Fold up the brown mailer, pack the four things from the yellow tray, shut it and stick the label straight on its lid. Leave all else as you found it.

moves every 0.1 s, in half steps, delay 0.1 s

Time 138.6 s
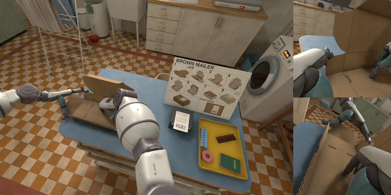C552 R455676354499600500414499552066t522499653i522617655m508554593e513592242 L407676364565569467452504412119t521545630i530339630m505340631e300603273

Rt498507501i500498500 L516504489502474494500i500501501
Rt499506501i500496501m500500499 L518502495503474497500
Rt500508501i500493501m500499496 L517504496503482497500
hold
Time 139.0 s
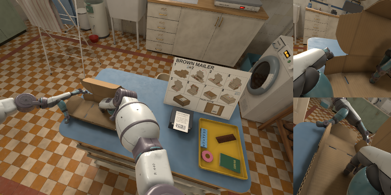C552 R455676354499600500414499551067t522498653i521616655m508554592e513592242 L410676362571567480468507406119t521545630i530340630m505340631e293602269

Rt500510501i501491501m500500496
Rt500511501m500500496
Ri500492501m500500496 Li500502501m500500501
Rt499510501m500500496 L502502505497500501500i500501501m500504504
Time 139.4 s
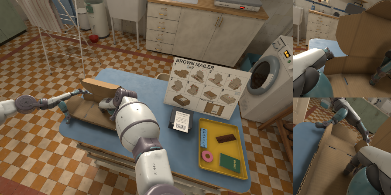C552 R455676354499600500414499551067t522498653i522616655m508554587e513592242 L410676362572567482469508405119t521545630i530340630m505340631e292602269

Ri500493501m500500496 L502500510m500507507
Rm500500496 L502498512497500503500m500510509e503480514
Rt500509501m500500496 L502498512495498502500m500511509e502478516
Rm500501497 L501494513m500511509e503480514
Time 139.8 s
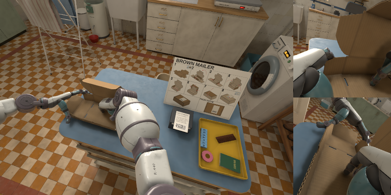C552 R455676354499600500414499551066t522498653i521616655m509554582e513592242 L411675362572567481469506405119t521545630i530340631m505349640e293600270

L502498512495500502500m500511508
Rm500502499 L501494513t500495503i500504502m500499498
L502494512497500503500t500488508i500508505m500498496
L500494511495498502500t500484511i499512507m500502498
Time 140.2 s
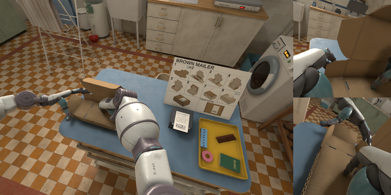C552 R455676354499600500414499551067t522498653i521616655m509556579e512592242 L410673364571567479470503405119t521542631i530343633m505356645e293597272

L501492513t500489507i500508504m500504500
L500498509t500491505i500507504m500506503
L502498505497500501500t500493504i500505504m500504503
Li500505503m500504502
